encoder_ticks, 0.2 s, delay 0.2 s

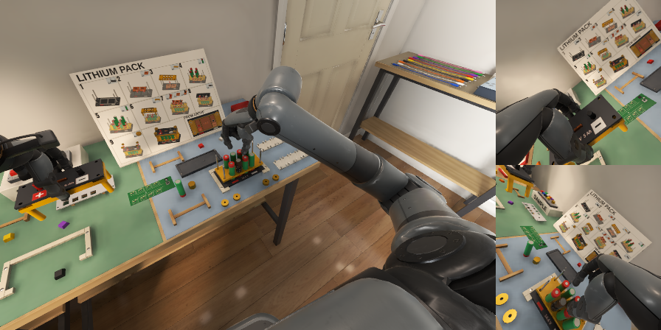R joints 26 53 -16 130 55 -84 24, 532 -175 126, 1 1 -100, 88 47 2, 15, tips 17 24 124, 25 68 125, 6 44 75, -13 40 67. L joints 105 94 -94 120 -101 65 -119, 513 217 181, 0 1 -100, -99 -14 0, 54, tips 17 -10 124, 27 -81 125, 6 -81 124, -13 -42 56. Torso joints 551. Base. Camera 124 -32 504, 63 -27 -73, -40 -92 0
2340,2652,1861,3529,2671,1088,2326,15,17,24,124,25,68,125,6,44,75,-13,40,67,3248,3120,983,3418,899,2790,690,54,17,-10,124,27,-81,125,6,-81,124,-13,-42,56,551,0,0,2048

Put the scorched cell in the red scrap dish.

2307,2651,1857,3535,2650,1113,2319,16,17,24,124,26,69,125,6,44,76,-13,41,67,3250,3119,983,3418,899,2792,691,40,18,-32,121,26,-70,124,6,-70,122,-13,-41,57,551,0,0,2048
